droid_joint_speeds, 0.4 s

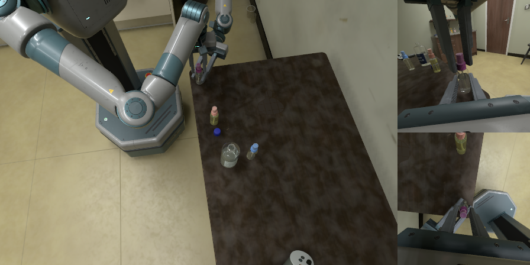R joints 67 0 -82 107 -110 104 148, 430 120 90, 0 0 -100, -72 -69 0, 35. L joints 23 60 -65 115 -38 23 -102, 432 115 37, 19 -95 -26, -98 -20 0, 31. Torso joints 659. Camera 834 -349 903, -27 28 -92, 79 61 -4

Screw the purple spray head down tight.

[0.25, 0.03, -0.25, 0.00, 0.18, -0.30, -1.22, 0.73, 0.00, 0.00, 0.00, 0.00, 0.00, 0.00, 0.00, 0.81, 0.000]
